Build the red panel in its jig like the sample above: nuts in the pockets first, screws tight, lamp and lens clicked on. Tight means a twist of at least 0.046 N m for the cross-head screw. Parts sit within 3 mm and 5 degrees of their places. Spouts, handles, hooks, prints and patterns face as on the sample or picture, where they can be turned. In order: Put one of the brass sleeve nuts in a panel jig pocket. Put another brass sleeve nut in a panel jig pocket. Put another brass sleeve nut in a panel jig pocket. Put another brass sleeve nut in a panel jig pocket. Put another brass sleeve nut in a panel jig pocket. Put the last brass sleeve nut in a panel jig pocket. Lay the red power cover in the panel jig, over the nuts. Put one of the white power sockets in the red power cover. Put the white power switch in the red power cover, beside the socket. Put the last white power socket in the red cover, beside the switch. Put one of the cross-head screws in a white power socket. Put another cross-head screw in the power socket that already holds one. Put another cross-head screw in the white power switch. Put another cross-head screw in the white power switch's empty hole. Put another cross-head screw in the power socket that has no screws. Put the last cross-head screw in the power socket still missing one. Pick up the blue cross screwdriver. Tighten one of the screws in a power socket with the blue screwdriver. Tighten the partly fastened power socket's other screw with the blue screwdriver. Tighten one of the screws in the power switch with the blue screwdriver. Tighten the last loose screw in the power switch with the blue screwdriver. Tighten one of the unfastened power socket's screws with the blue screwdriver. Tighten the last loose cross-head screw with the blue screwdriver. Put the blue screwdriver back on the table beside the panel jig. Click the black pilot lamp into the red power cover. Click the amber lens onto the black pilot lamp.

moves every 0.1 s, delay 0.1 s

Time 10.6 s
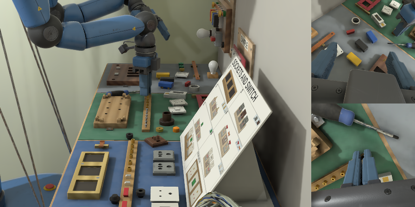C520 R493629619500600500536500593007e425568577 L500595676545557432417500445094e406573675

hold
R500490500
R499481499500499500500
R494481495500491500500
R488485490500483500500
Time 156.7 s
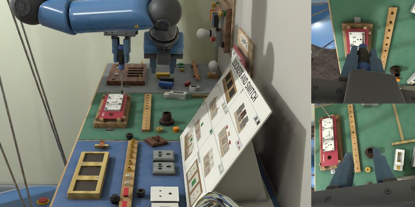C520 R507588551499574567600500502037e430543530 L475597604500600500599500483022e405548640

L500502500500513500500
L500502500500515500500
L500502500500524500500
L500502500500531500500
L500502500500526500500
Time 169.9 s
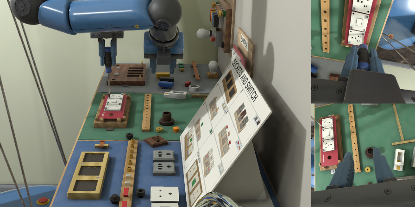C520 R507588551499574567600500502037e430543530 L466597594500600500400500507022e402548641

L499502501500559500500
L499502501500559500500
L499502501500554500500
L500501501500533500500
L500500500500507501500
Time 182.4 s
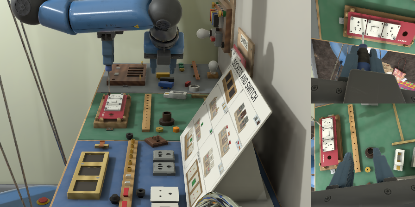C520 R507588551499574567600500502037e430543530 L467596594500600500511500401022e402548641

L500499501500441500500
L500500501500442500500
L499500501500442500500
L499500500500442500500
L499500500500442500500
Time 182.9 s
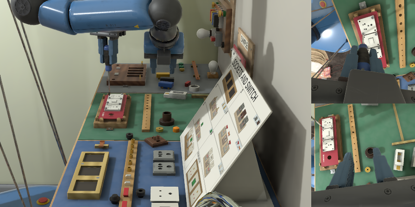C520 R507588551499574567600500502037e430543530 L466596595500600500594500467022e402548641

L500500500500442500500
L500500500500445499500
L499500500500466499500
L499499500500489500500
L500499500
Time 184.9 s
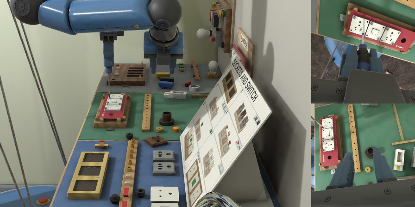C520 R507588551499574567600500502037e430543530 L467597594500600500504500400022e403548641

L500502499500559500500
L499502499500559500500
L499502500500559500500
L499502500499559500500
L499502500499558500500
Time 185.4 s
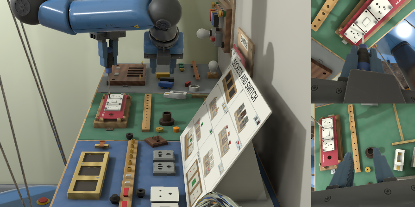C520 R507588551499574567600500502037e430543530 L466597594500600500412500453022e403548641

L499502500500559500500
L499502500500559500500
L499503501500559500500
L499503501499559500500
L499503501500559500500
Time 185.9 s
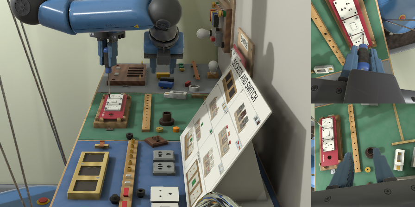C520 R507588551499574567600500502037e430543530 L466597594500600500419500558022e403548641

L499502501500555500500
L500501501500533500500
L500500501500506500500
L500496500500477500500
L500493500500455500500
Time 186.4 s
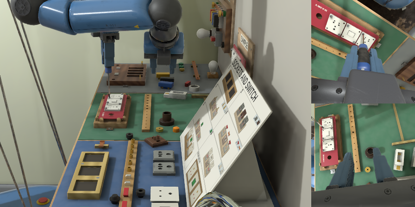C520 R507588551499574567600500502037e430543530 L466597594500600500461500592022e402549641

L500494499500445500500
L500498499500443500500
L500500499500442500500
L500500500500442500500
L501500500500442500500
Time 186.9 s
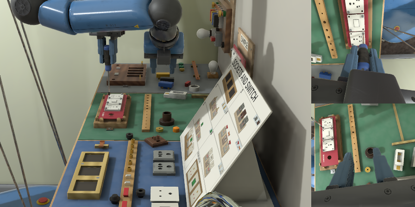C520 R507588551499574567600500502037e430543530 L466596594500600500401500511022e402548641

L501500500500441500500
L500500500500442500500
L500500501500442500500
L500500501500441500500
L500500500500441500500
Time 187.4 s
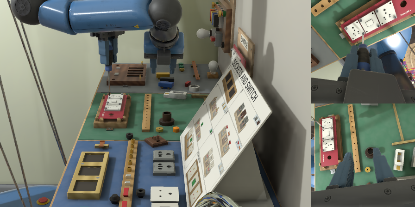C520 R507588551499574567600500502037e430543530 L467596594500600500447500415022e403548641

L500500500499442500500
L500500501499442500500
L500500501500442500500
L500500501500442500500
L500500500500442500500
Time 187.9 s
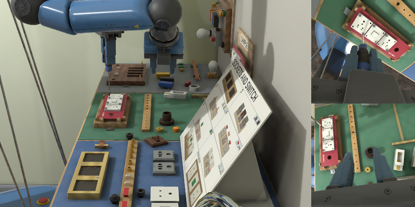C520 R507588551499574567600500502037e430543530 L467596595500600500553500415022e402548641

L499499500500441500500
L499499500500441500500
L499500501500442500500
L499500501500442500500
L500500500500446500500
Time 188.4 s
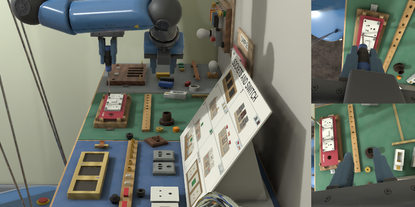C520 R507588551499574567600500502037e430543530 L466596595500600500599500511022e402548641

L500500500500466500500
hold
hold
L500499500500500500500
L500500500
L500503499500501500500
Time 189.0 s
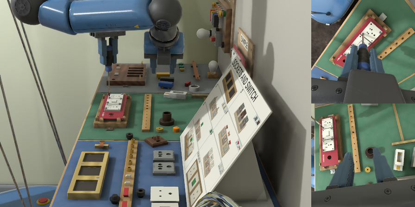C520 R507588551499574567600500502037e430543530 L466596595500600500586500550022e402548641

L499506499500506500500
L500504500500525500500
L500502500500545500500
L500503500500555500500
L500503500500557500500
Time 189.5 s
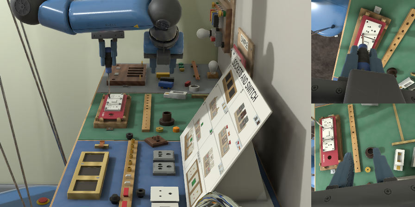C520 R507588551499574567600500502037e430543530 L466597595500600500600500505022e402548641

L501503500500557500500
L501503500499557500500
L500503500499557500500
L500503500500557500500
L500503499500557500500
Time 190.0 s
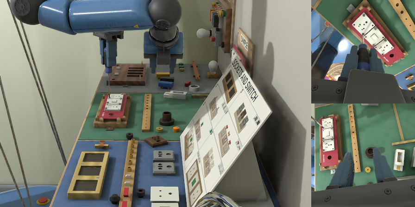C520 R507588551499574567600500502037e430543530 L467597594500600500552500414022e402548641

L500503500500557500500
L500503500499557500500
L499503500499557500500
L499503499500558500500
L499503499500558500500
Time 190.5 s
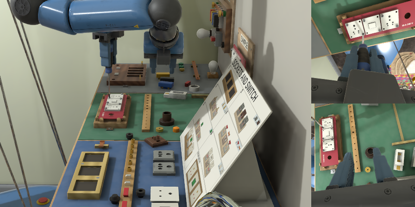C520 R507588551499574567600500502037e430543530 L467597594500600500449500414022e403548641

L499503500500557500500
L499503500499557500500
L499503500499558500500
L499503500499558500500
L499503500500557500500
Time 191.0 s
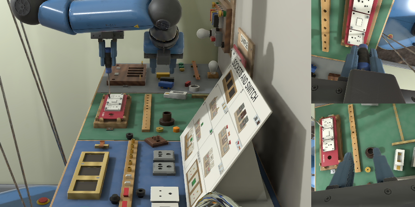C520 R507588551499574567600500502037e430543530 L466597594500600500400500505022e403548641

L499503500500557500500
L499503501499557500500
L499503501499553500500
L499502501500533500500
L500500500500507500500
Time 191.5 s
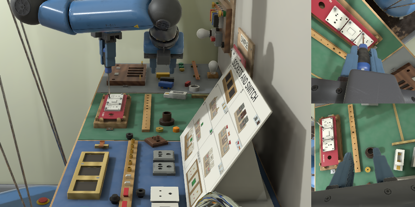C520 R507588551499574567600500502037e430543530 L466597594500600500450500586022e402548641

L500497500500478500500
L500493500500455500500
L500494500500445500500
L500499500500443500500
L500501500500442500500
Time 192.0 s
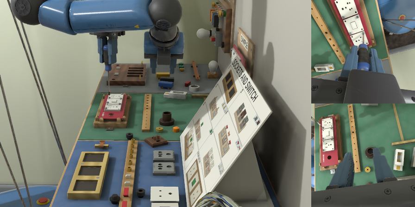C520 R507588551499574567600500502037e430543530 L466596594500600500408500538022e402548641

L501501499500442500500
L501501499500442500500
L500501500500446500500
L500500501500466500500
hold
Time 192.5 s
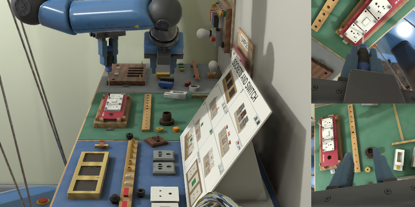C520 R508588551498574567600500502037e430543530 L466596594500600500420500440022e403548641

hold
L500499500499500500500
hold
L500500500500500500500
hold
L499503499500501500500
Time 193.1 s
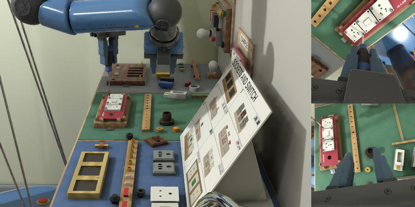C520 R507588551499574567600500502037e430543530 L467596594500600500423500436022e403548641

L499506499500504500500
L499505500500514500500
L499503500500525500500
L499503500500530500500
L500503500500530500500
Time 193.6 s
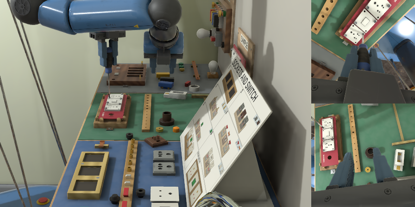C520 R507588551499574567600500502037e430543530 L466597594500600500411500454022e403548641

L500503500500528500500
L500503500499525500500
L500503500499518500500
L500503500500512500500
L500503500500509500500
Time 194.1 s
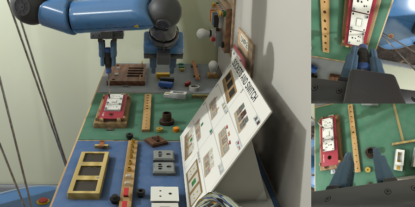C520 R507588551499574567600500502037e430543530 L466597594500600500400500498022e403548641

L499503500499509500500
L499503500499509500500
L500503500499510500500
L500503500500516500500
L500503500500521500500
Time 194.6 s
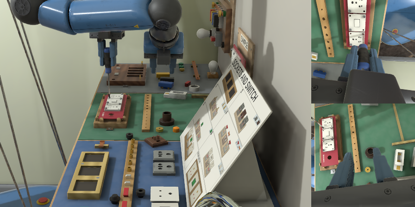C520 R507588551499574567600500502037e430543530 L466597594500600500401500515022e402548641

L500500500500495500500
hold
hold
hold
hold
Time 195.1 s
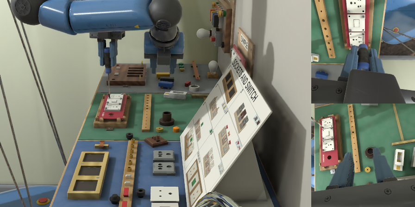C520 R508588551498574567600500502037e430543530 L466597594500600501401500516022e403548641

L500500500499492500500
L500500500499484500500
L500497500500489500500
L500493500500493500500
L501494500500477500500
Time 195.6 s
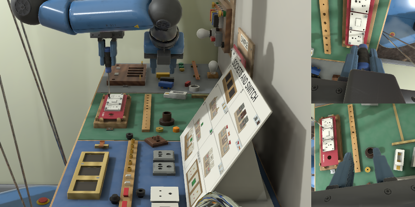C520 R508588551499574567600500502037e430543530 L466596594500600500400500501022e402548641

L503497499500457500500
L504499499500449500500
L505500499500448500500
L507500498500448500500
L508500498500447500500
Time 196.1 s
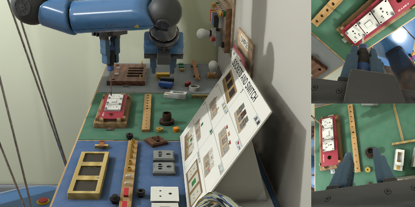C520 R507588551499574567600500502037e430543530 L468595594500600500433500426022e404548640

L509499498500447500500
L509499497500447500500
L508500497500447500500
L508500498500447499500
L507499498500447499500
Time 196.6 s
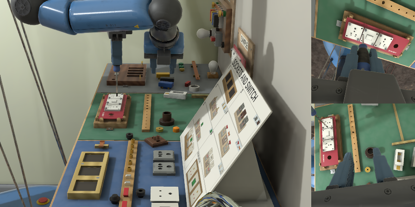C520 R507588551499574567600500502037e430543530 L473596592500600500528500404022e408548637

L505499498500448500500
L504499499500448500500
L502500500500447500500
L500500500500447500500
L499500500500451500500
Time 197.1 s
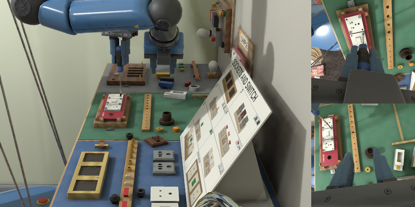C520 R508588551499574567600500502037e430543530 L476596592500600501596500473022e410547636

L499503500500470500500
L500507500500492500500
L500505500500511500500
L500503500500524500500
L500503500500530500500
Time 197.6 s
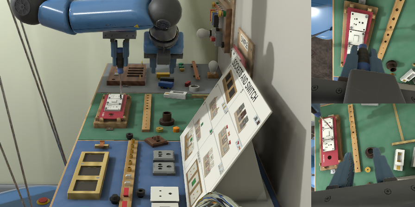C520 R507588551499574567600500502037e430543530 L476597592500600500600500496022e410547636

L500502500500534500500
L500502500500543500500
L500502500500553500500
L500502500500558500500
L500502500500560500500
